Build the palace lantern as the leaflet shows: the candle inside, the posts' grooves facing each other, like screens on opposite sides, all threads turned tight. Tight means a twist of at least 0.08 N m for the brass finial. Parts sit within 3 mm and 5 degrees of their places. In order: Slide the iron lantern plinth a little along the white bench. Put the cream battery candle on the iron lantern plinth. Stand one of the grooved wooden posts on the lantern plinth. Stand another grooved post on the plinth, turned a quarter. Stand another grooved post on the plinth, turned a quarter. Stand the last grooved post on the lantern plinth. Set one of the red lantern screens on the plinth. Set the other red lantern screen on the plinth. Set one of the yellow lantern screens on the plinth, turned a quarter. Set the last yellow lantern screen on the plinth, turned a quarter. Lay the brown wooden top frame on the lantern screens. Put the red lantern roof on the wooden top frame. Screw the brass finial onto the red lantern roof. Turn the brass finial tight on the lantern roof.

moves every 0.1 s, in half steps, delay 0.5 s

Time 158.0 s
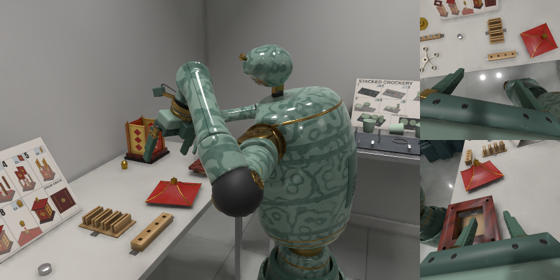C520 R484649608465557426409500542058e575605645 L468585452462591518569515571110e510575385

hold
hold
R502500501500500500460
R502498501500500500460
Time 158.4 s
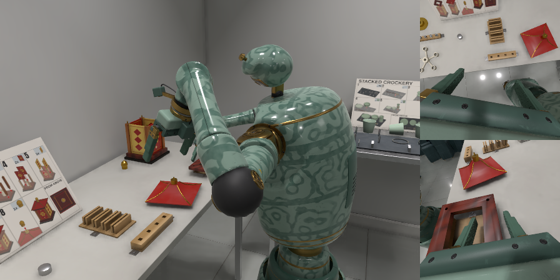C520 R483655603466557425409500541058e572608644 L468585452462591518569515571110e510575385

R501498498500500500460
R501498498
hold
hold
R500480500
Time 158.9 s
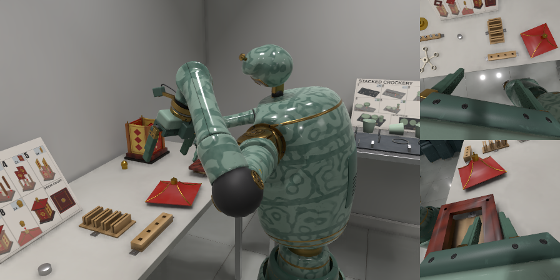C520 R483655603466557425409500542032e572609644 L468585452462591518569515571110e510575385

R499458502500502500500
R493434510500508500500
R481422521500516500500
R467416533500526500500
R456414544500534500500
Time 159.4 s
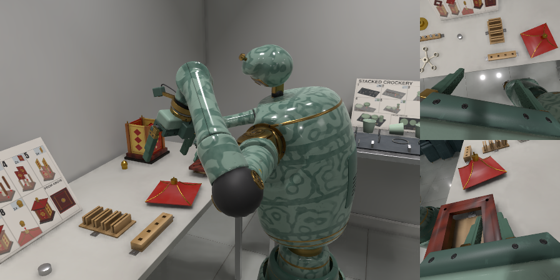C520 R483655603466557425409500542032e572609644 L468585452462591518569515571110e510575385

R452412549499538502500
R450410552499540502500
R451408551499540502500
R452404549499538502500e485462503
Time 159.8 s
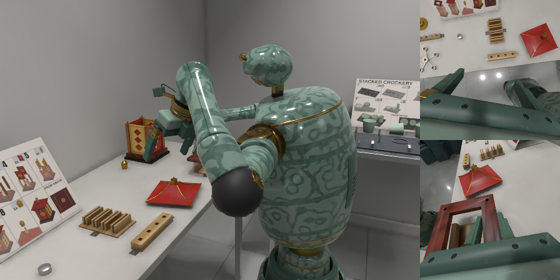C520 R481644605462557428412500547032e574604645 L468585452462590518569515571110e510575385

R455400549499534502500e483460502
R459398547499532504500e479460501
R460398545499532504500
R460396545500532503500
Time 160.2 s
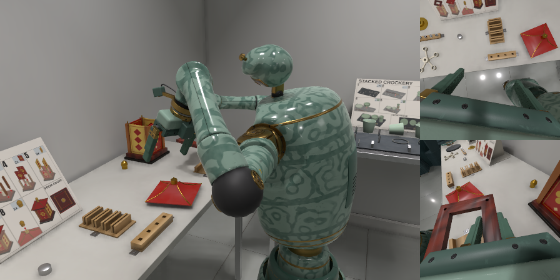C520 R471626615444557440427500568032e574598647 L468585452462591518569515571110e510575385

R460394542499532502500
R460398542498534503500
R460410545499538504500
R463430545500540503500
